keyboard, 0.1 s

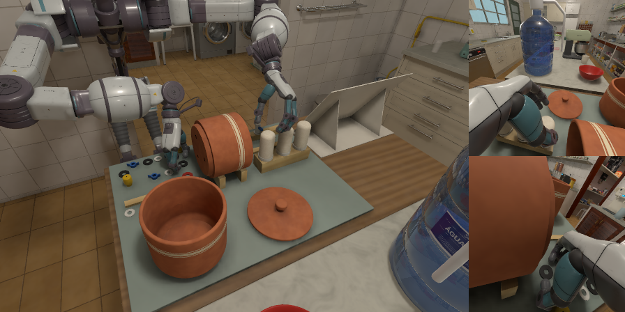R -181 637 714, 17 98 -3, -20 0 -98, 28, tips 24 24 134, 25 92 136, 9 54 92. L 123 454 713, -33 84 -43, -79 0 61, 63, tips 21 -16 154, 30 -100 155, 6 -100 155. Base. Camera 656, 1 64 77, 100 -2 0

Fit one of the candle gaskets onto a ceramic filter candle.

R> f1 x1
